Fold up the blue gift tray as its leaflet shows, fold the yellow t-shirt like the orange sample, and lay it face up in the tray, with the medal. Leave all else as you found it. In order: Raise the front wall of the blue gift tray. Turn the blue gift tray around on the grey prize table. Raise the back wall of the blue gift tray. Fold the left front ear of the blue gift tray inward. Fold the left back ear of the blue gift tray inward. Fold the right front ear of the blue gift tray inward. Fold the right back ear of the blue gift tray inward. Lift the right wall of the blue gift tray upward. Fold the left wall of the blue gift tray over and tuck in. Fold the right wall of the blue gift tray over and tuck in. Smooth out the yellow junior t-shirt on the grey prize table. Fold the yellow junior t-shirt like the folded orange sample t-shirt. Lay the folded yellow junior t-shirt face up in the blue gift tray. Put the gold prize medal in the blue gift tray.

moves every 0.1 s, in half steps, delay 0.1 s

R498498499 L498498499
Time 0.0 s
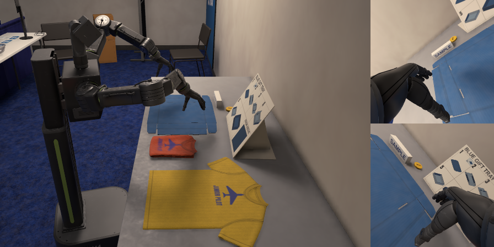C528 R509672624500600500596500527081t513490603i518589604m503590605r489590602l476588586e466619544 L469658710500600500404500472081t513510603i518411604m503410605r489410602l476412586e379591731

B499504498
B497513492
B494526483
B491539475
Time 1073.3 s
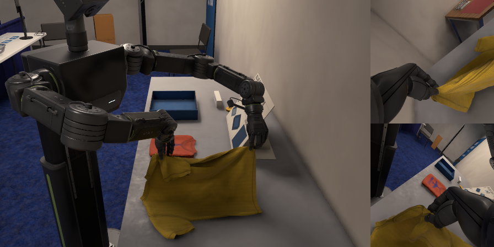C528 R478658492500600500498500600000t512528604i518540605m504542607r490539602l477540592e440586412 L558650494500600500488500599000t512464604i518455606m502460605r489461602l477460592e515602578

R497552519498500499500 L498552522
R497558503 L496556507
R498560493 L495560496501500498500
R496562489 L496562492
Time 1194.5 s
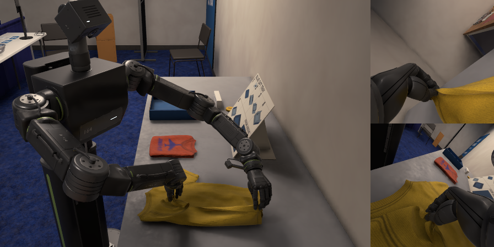C528 R485694478500600500498500600000t511532605i518541605m504541605r489538602l477540592e436621412 L557680450506588452489548587000t511465604i518460605m503458606r490462602l476460592e514638553

L502526535483500499500
L501520524488500498500
hold
hold
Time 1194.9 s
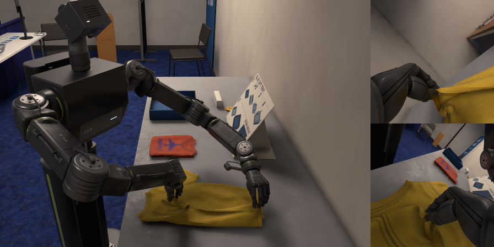C528 R485694478500600500498500600000t511532605i518541605m504541605r489538602l477540592e436621412 L557684456507582444489557582000t511465604i518460605m503458606r490462602l476460592e509646557

hold
hold
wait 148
L497506497e500500490
L497512495e499504486
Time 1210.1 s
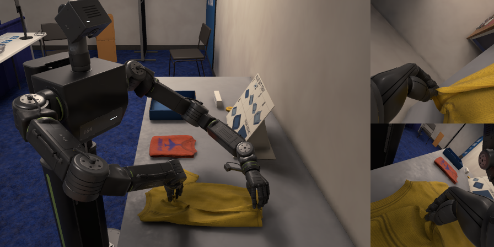C528 R485694478500600500498500600000t511532605i518541605m504541605r489538602l477540592e436621412 L558684456507582443489557581000t511465604i518460605m503458606r490462602l476460592e508647557

L496518492e495508481
L495518491e494510479
L495520493e494510479
L497520495
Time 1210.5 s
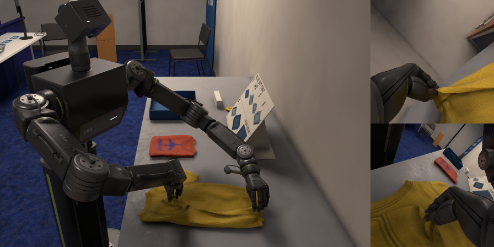C528 R485694478500600500498500600000t511532605i518541605m504541605r489538602l477540592e436621412 L557687455507582443489557581000t511465604i518460605m503458606r490462602l476460592e508648555

L497520497503500500500
L496520499
L496520502504500501500
L496518502504500501500
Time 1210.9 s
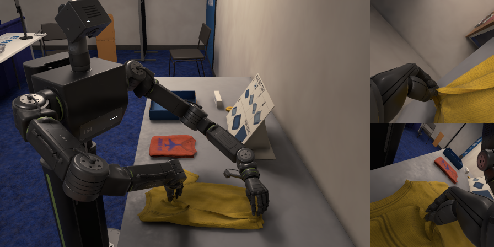C528 R485694478500600500498500600000t511532605i518541605m504541605r489538602l477540592e436621412 L557691455507583444489556582000t511465604i518460605m503458606r490462602l476460592e507649552

L496512502
hold
hold
hold
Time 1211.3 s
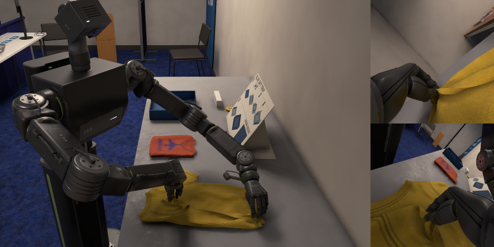C528 R485694478500600500498500600000t511532605i518541605m504541605r489538602l477540592e436621412 L557694455506584445489555583000t511465604i518460605m503458606r490462602l476460592e506650551

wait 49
R497500503t506537478i498481489m500491494r500501500l499501500 L500496503501500498500t507467480i496520489m502511494r500498500l500499500
R498502506498500499500t504520490i499495497m499502498r499510501l497509501 L501496506t504484492i499505497m501499498r499489502l498492501
R498502509t501492499i500515501m499516500r499523501l498522501 L499494507t502509500i500484501m500484500r498477501l498478501
R498500509t501478501i500526501m499525501r499523500l500527500 L496492507t502524501i499474501m500476500r499476500l501473500
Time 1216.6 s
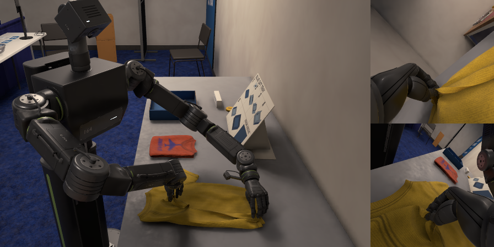C528 R485694479500600500498500600000t511533604i518544606m504545605r488544603l475545593e436621412 L558694455507584446489554583000t511465603i519458605m502456606r489455603l475455593e507649552

R498500509t501474500i500523499m500523500r500519499l502520499 L496492507t502528501i499474499m501478499r501484499l502480499
R496500507t500483500m500512500r502511499 L498492509t500518500i499485499m501487499r502491499
R496500507t500495499i500504499l501504499e506496505 L498492509t500506500r501495499l501496499
R496500507 L496492507m500499500
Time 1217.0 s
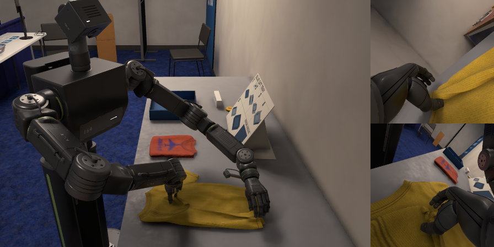C528 R485694481500600499498501600046t512510604i518568605m503568605r489568602l477569592e437621413 L558692457507584446489554583045t513490604i518432605m503432605r490434602l476431592e507649554

R498500509 L496492507i500501500r500498500
R498500509i500499500 L496492507
R498498509 L496492507
R496498507 L496492507
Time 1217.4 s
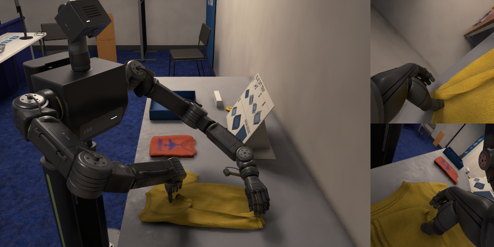C528 R486694482500600499498501600045t512511604i518568605m503568605r490568602l477570592e438620414 L557692458507584446489554583045t513489605i518432605m503432605r490432602l477430592e507649555

R496500507 L496492507
R496496507 L498488509501500498500
R498470509 L500472510506500499500
R500444510 L501456511510500500500
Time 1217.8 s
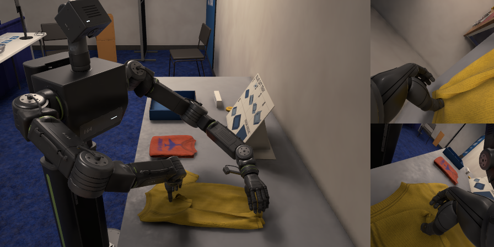C528 R485694483500600499498501600044t512511604i518568605m503568605r490568602l477570592e439620414 L557690459507584447490554584045t513489605i518433605m503432605r490432602l477430592e507648557

R499448507 L501460508510500500500
hold
hold
hold
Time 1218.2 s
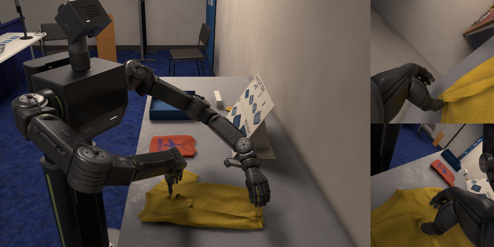C528 R486687484500600499498501600044t512511604i518568605m503568605r490568602l477570592e439616413 L558685461507587451489550586045t513489605i518433605m503432605r490432602l477430592e511642560

hold
R501482524 L500484513512500502500
R505464551e526478525 L504472527522500505500e527444515
R506454570e537470536 L506464539529500506500e533426520
R507458576503502500500e539474543 L508464543532500506500
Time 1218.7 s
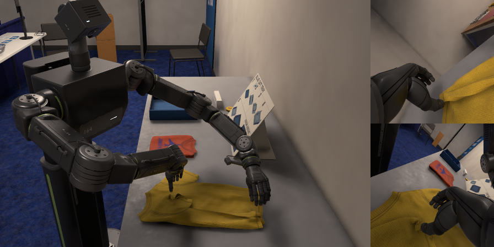C528 R486684488500600499498501600044t512511604i518568605m503568605r490568602l477570592e441615415 L558683463506589455489545589045t513489605i518433605m503432605r490432602l477430592e513638562

R512474580503506500500 L509470546533502504500
R513492581501510498500 L507476548532504503500
R513506584501512498500 L506490555530506501500
R514512587500514500500e534526562 L504498561527510502500
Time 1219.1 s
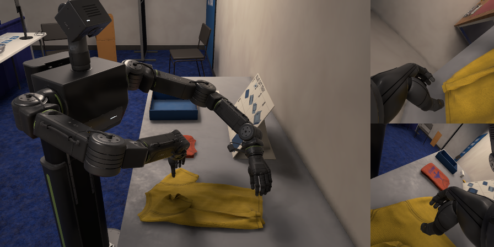C528 R488679501500600500500500600044t512511604i518568605m503568605r490568602l477570592e448611423 L560679471503596473489527596045t513489605i518433605m503432605r490432602l477430592e517627565

R514512590501514498500e529544563 L503506565527512502500
R515512588501514498500e523554563 L503510565526514503500
R515512585501514498500e517556564 L506510565527514502500
R513512581501514498500e513556563 L504508561524514502500
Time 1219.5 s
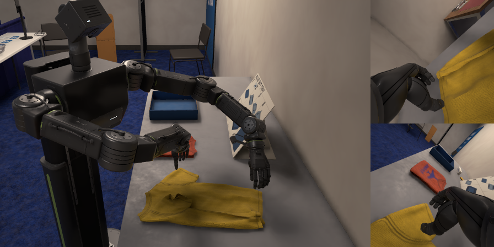C528 R491682517499600500508500600044t512511604i518568605m503568605r490568602l477570592e453616434 L561680483501599489495511599045t513489605i518433605m503432605r490432602l477430592e517623568

R507508558e507542545 L501504543517510501500
R501504530500506497500
L498498506
hold
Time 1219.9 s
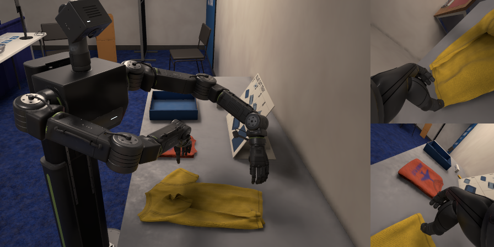C528 R493683528499600500515500599044t512511604i518568605m503568605r490568602l477570592e455623442 L562681491499600499501501600045t513489605i518433605m503432605r490432602l477430592e517622570

hold
hold
hold
R502518501e494526508 L502520501
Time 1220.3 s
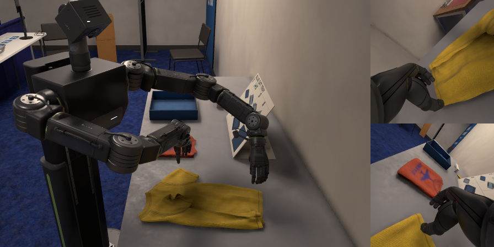C528 R493683528500600500515500599044t512511604i518568605m503568605r490568602l477570592e455623442 L562681491499600500501500600045t513489605i518433605m503432605r490432602l477430592e517622570

R506536502e488548514 L506542502501500498500
R507550504e483564520 L509558505
R509552502e482564522 L509560505
R509552502e480562525 L509560505
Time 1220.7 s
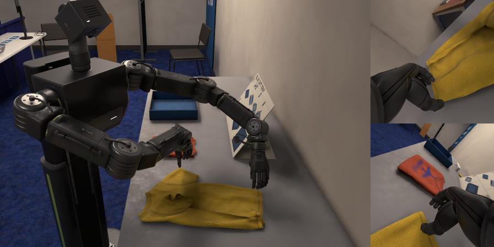C528 R495689528500600500515500599044t512511604i518568605m503568605r490568602l477570592e453630444 L563688492499600500501500600045t513489605i518433605m503432605r490432602l477430592e517624568

R506550502e480558525 L507556504500500497500
R502534501e486540520 L506538502
L502518501
hold
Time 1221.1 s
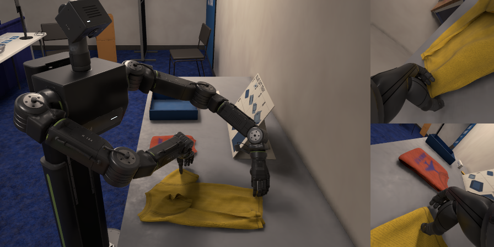C528 R496697529500600500515500599044t512511604i518568605m503568605r490568602l477570592e450639448 L565697493500600500501500600045t513489605i518433605m503432605r490432602l477430592e516629564

hold
hold
R497500500 L496500499
R497502500 L497502500
R497504500 L497504500
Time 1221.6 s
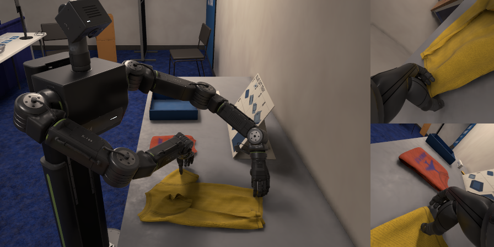C528 R496698529500600500515500599044t512511604i518568605m503568605r490568602l477570592e450640448 L565698493500600500501500600045t513489605i518433605m503432605r490432602l477430592e516630564

R498506499 L497504500
R498506499 L496504499
R498506499 L496504499
R497506500 L497506500
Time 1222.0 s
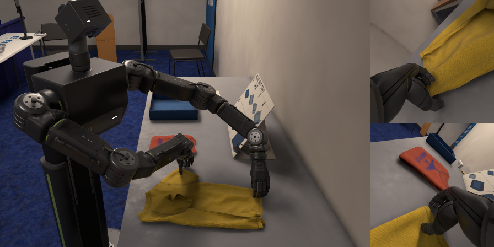C528 R496698529500600500515500599044t512511604i518568605m503568605r490568602l477570592e449640448 L565698493501600500501500600044t513489605i518433605m503432605r490432602l477430592e516630563

Rt500500501 Li500499501m500500501
hold
hold
L497504500
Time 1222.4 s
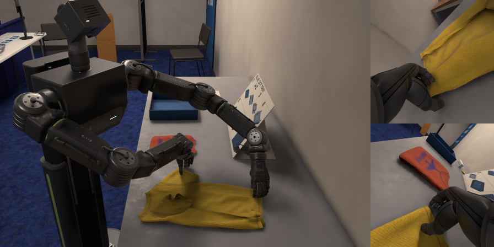C528 R496698529500600500515500599045t512510605i518568605m503568605r490568602l477570592e450640449 L565698493501600499501501600044t513489605i517433606m503433605r490432602l477430592e516631563

Rt501501500
hold
Li500498500m501499501
Rt501502500
hold
Rm500499500 Li500498500
R498504496t501505500i500495500m500495500r500495500l500495500 Lt500495500i500505500m500505500r500505500l500505500
R498500496 L498502499
R499500494i500495500m500495500r500495500l500495500 L498500499t500495500i500505500m500505500r500505500l500505500
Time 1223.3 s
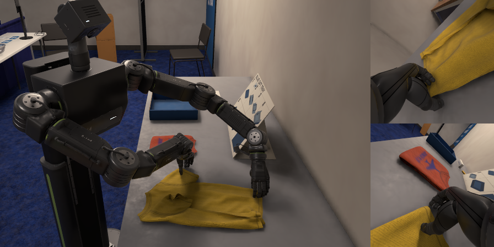C528 R496698529500600500515500599040t512512604i518564605m503564605r490565602l477566592e449640449 L565698492501600499501501600038t513486605i517435606m504436605r490435602l477434592e516630563

R498500496t500505500i500495500m500495500r500495500l500495500 Lt500495500i500506500m500505500r500505500l500505500
R498500496i500495500m500495500r500494500l500495500 Lt500496500i500506500m500505500r500505500l500505500
R497500495t500504500i500495500m500495500r500494500l500495500 L498500499t500496500i500506500m500505500r500505500l500505500
R497502495t500505500i500495500m500495500r500494500l500495500 Lt500495500i500506500m500505500r500505500l500505500
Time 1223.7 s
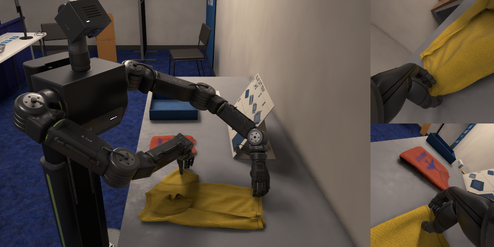C528 R496698528500600500515500599030t513516604i518558605m503559605r490558602l477560592e449640448 L565698492500600500501500600028t513481605i518441606m504441605r490441602l477440592e516630563

R497504495i500495500m500495500r500494500l500495500 L497502497t500495500i500506500m500505500r500505500l500505500
R498504496t500505500i500495500m500495500r500494500l500495500 L498504499t500495500i500507500m500505500r500505500l500505500
R498504496t500505500i500495500m500495500r500494500l500495500 L498504499t500495500i500507500m500505500r500505500l500505500
R498504496t500505500i500495500m500495500r500494500l500495500 Lt500495500i500507500m500505500r500505500l500505500
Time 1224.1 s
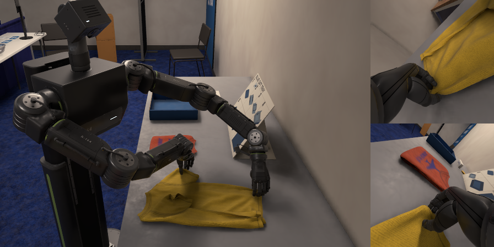C528 R496698527500600500515500599021t513519605i518552605m503552605r490551603l477554592e449640447 L565698491500600500501500600015t513476605i518448606m504448605r490447602l477446592e516630562

R499504494t500506500i500495500m500495500r500494500l500495500 L498504499t499495499i500507499m500505500r500505500l500505500
R499506494t500506500i500495500m500494500r500494500l500495500 Lt499494499i500508499m500505500r500505500l500505500
R498506493t500507500i500495500m500494500r500494499l500495500 L498506499t500495500i500507499m500505500r500505500l500506500
Rt500507500i500494500m500494500r500494499l500495500 Li500506499m500505500r500505500l500506500
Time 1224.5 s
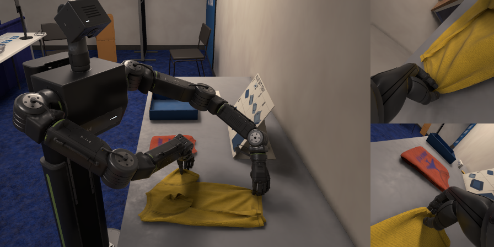C528 R496698527500600500515500599010t513524605i518546606m503546606r490543602l477548592e449640447 L565698491500600500501500600003t512471605i518456606m504454605r490453602l476452592e516631561

R498504493t500507499i500494499m500494499r500495500l500494500 L498504499t500495500i500506498m500505500r500505500l501506500
Rt500508499i500494498m500494499l500494500 Lt500493499i500501499m500505500r500506500l501506500
Rt500508499i500495498l500495500 L497506500t500497499m500505500r500505500
R498506499t500508498m500498499 L497506500t501489497i499504499m500501499
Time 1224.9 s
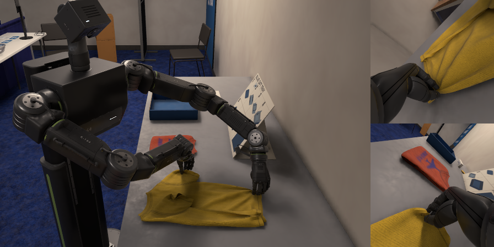C528 R496698526500600500515500599001t513528605i518542605m503540606r490539603l476542592e449640446 L565698491501600500501500600001t512471606i518457605m504458606r490459603l477459592e516631561

Rt502524490i498488495m501494496 Lt503474489i498513495m500505496
Rt505536481i497481491m502490494 Lt505462479i498520490m501508494
Rt506538477i496479489m502488493 Lt507459475i499522488m501510494
Rt506538477i495479488
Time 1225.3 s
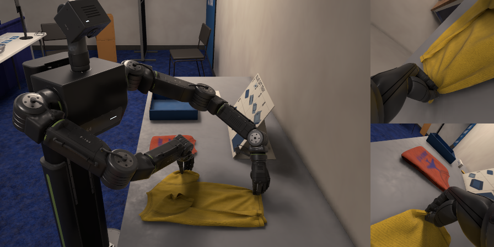C528 R496698526500600500515500599000t512530604i518541605m502540605r490538602l477540592e449641446 L565698491501600500501500600000t512470605i517458605m506458605r490461603l477460592e516631561

Rt506539477i496478488m503488494
hold
hold
Ri496478487
Li498522488
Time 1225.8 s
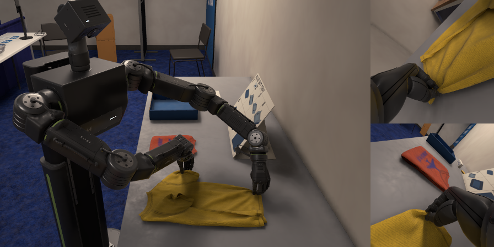C528 R496698526500600500515500599000t512531604i518541605m503540606r490538602l477540592e449641446 L565698491501600500501500600000t512469605i517458605m503459604r490461602l477460592e516631561

R497502497 L499500504
R497496497i496477487m502487493e496506499 L500494510
R495492496e494510498 L502486517
R494488495m502487492e493510496 L502480520
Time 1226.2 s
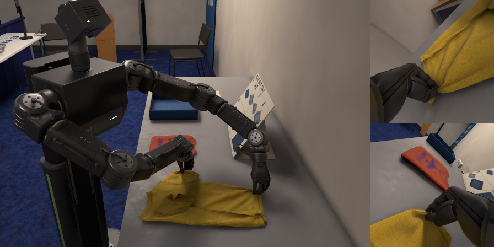C528 R496698526500600500515500599000t512532604i518542605m503540606r490538602l477540592e448641446 L566698492500600500501500600000t513469605i518457606m503459604r490461602l477460592e516630562

R493484496500500500500e495506496 L502476520t506460475
R494484495e498502496 L502478520
R495484496 L502482523500498503500
R498484493 L504486527
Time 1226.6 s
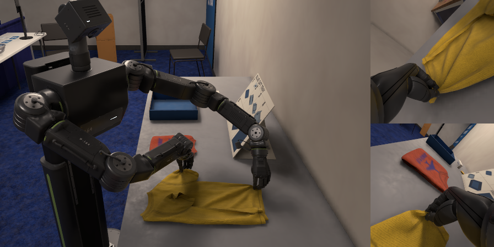C528 R496696525500600500515500599000t512531604i518542605m503540606r490538602l477540592e448642445 L566695495501600500501500600000t513469605i518457606m503459604r490461602l477460592e516629565

R496484492 L503488528502496501500
R496484492 L503490528
R495484493 L503490528
R495484493 L503490528500498500500
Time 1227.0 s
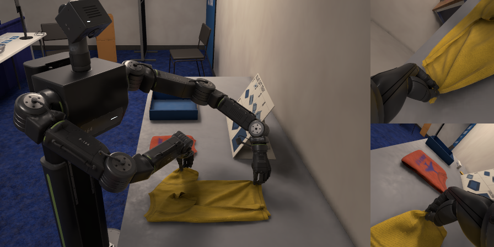C528 R495693524500600500515500599000t512531604i518542605m503540606r490538602l477540592e448641443 L567693500500600501499499600000t513469605i518457606m503459604r490461602l477460592e516627569

R498488493 L502492523
R498492496 L500494513500498500500
hold
hold
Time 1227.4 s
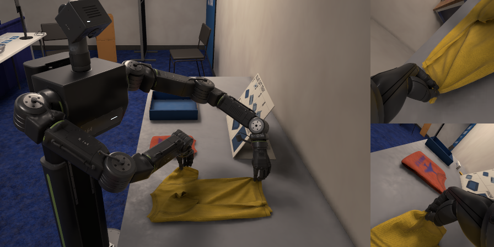C528 R495691523500600500515500599000t512531604i518542605m503540606r490538602l477540592e448640442 L568692503500600500498500600000t513469605i518457606m503459604r490461602l477460592e515627571

hold
R496486492500498500500 L497490497
R497474482 L497480495
R496466476500496500500 L497472495
R496464473500496500500 L497470495
